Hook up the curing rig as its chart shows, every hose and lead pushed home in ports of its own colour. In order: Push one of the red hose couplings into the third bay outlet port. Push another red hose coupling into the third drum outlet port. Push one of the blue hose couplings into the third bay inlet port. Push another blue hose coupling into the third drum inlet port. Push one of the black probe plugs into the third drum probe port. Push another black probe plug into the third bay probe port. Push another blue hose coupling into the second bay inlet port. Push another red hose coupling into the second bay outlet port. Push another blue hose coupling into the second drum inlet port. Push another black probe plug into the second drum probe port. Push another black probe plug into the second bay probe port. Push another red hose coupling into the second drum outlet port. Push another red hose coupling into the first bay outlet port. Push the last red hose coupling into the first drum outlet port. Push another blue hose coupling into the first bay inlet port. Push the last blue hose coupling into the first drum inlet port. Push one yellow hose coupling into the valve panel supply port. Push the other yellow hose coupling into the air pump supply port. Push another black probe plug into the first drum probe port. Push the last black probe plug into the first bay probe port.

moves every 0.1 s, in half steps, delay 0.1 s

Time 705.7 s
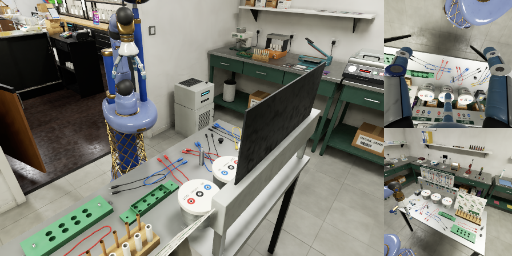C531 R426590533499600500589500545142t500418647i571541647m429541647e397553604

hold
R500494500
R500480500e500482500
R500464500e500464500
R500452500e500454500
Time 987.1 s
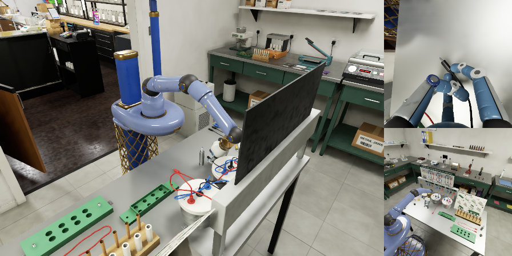C531 R525692500465583544551556435022t500528602i512507646m487506646e497598522

Ri502502502m499504501
Ri503505503m498507502
Rt500500499i505507504m497510504
Ri506509505m496512505
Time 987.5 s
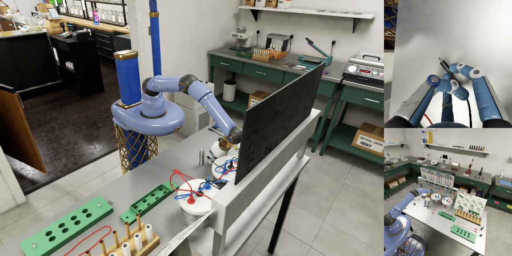C531 R525692500465583544551556435020t500528602i512505645m488505645e497598522

Ri507511505m497514504
R500508500i508512505m495515504
Rt500500501i499500500m501500500
Ri485491491m515491491
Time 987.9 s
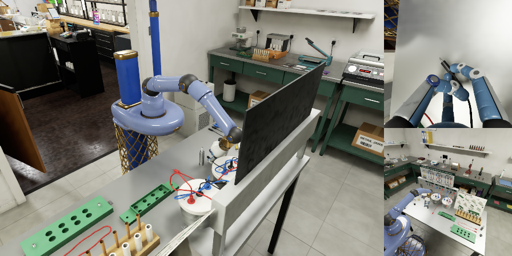C531 R525691500465583544551556435021t500528601i512507646m488507646e497598522

hold
Ri488495493m512495493
Rt500500498i490499495m511499495
Ri490499495m510499495
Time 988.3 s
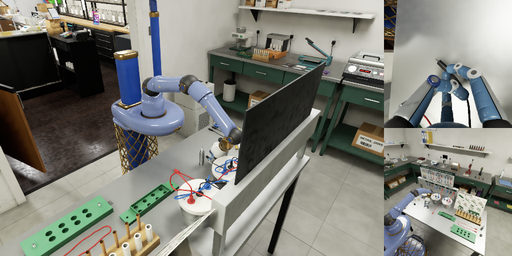C531 R525693500465583544551556435014t500528602i508500644m492500644e497599522

Ri490498495
Ri490497495m510498495
hold
hold
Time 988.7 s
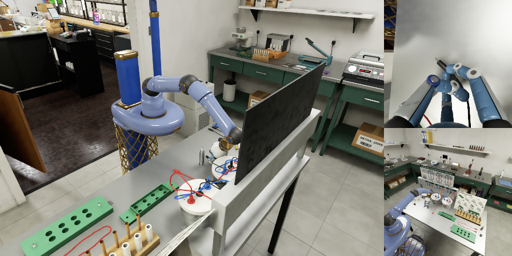C531 R525693500465583544551556435013t500528600i507499643m492500643e497599522

hold
R503482501
R504460503500502500500
R508430503498504501500
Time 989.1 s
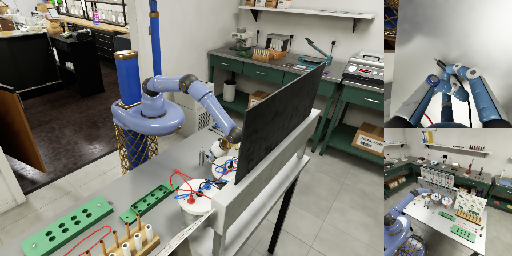C531 R525689500466583544551556435013t500528600i507499643m493499643e496596523

R512410498496506500500
R516400492490514503500
R515400485484524504500
R517404480478534505500
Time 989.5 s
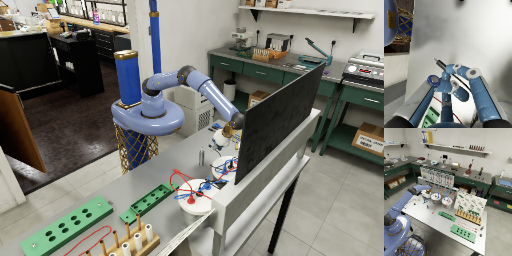C531 R528672499468585542545553428013t500528600i507499643m493499643e495589526

R518410477473542505500
R516418474471552506500
R515426472469558505500
R514434470467562501500
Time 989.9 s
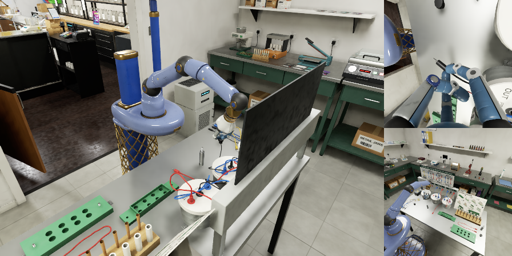C531 R532654494477592533516537409013t500528600i507499643m493499643e492579531

R513442469468566499500
R510448468470568498500
R508452464472570494500
R508456464473572491500
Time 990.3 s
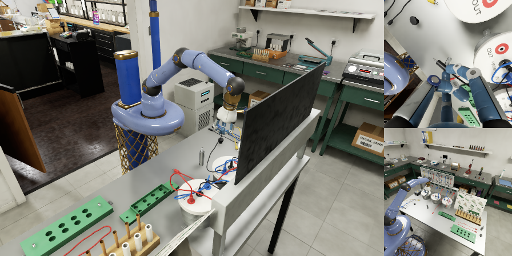C531 R535642485492598517465513407013t500528600i507499643m493499643e489569537

R509462461476574488500
R508470458479574486500
R507476453480574483500
R507482453483572480500
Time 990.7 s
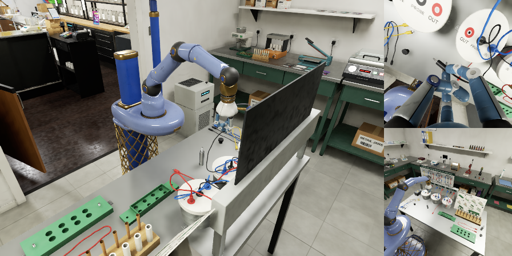C531 R537635476506600501423506436013t500528600i507499643m493499643e486564541

R509490452485572476500
R508500451489572474500
R508510451492572472500
R509516452493572470500
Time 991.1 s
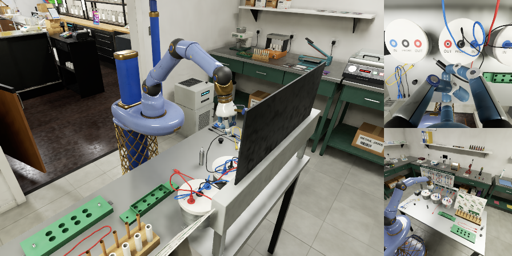C531 R539635466520597486403518482013t500528600i507499643m493499643e484562543

R512522453495570464500
R515526452497568463500
R519528450500566462500
R526530450502564461500
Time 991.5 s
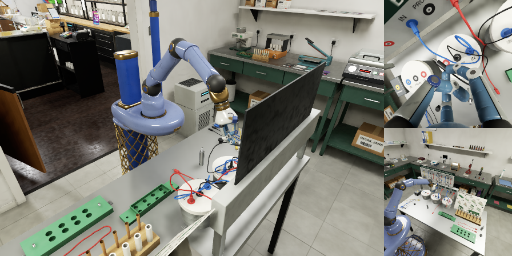C531 R542639455533590471413541528013t500528600i507499643m493499643e485562543

R532528450504558460500
R538522451503544467500
R539516453503530476500
R532508466502516486500
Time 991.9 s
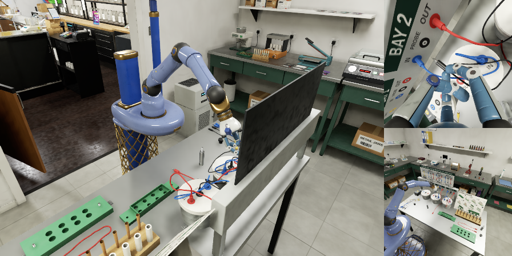C531 R550644444542582461439557555013t500528600i507499643m493499643e489568539

R521504480
R513500491
R506502495
hold
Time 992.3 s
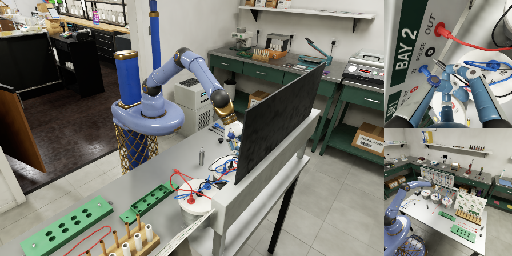C531 R553644442543581460442559556013t500528600i507499643m493499643e491571537

R502500499
hold
hold
hold
R502496495505498504500
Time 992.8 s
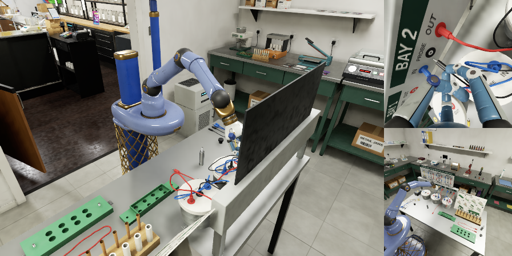C531 R553644441543581460442559556013t500528600i507499643m493499643e491571537

R504496491510498511500
R505498488512498514500
R506498490512496514500
R506496490512496514500
